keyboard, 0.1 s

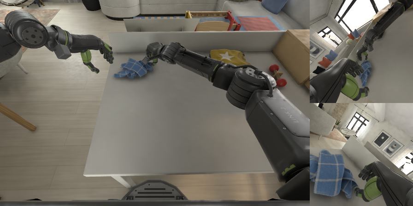R -19 480 626, -16 93 34, -39 -38 84, 32, tips 15 24 124, 21 70 126, 4 71 126, -13 71 121, -28 73 109. L -188 346 422, 12 98 13, -68 18 -71, 45, tips 15 -17 124, 21 -76 125, 4 -77 125, -13 -77 122, -28 -80 109. Base. Head 0 54. Camera 1376, 0 81 59, 100 0 0

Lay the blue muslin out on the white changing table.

R> a2 f4
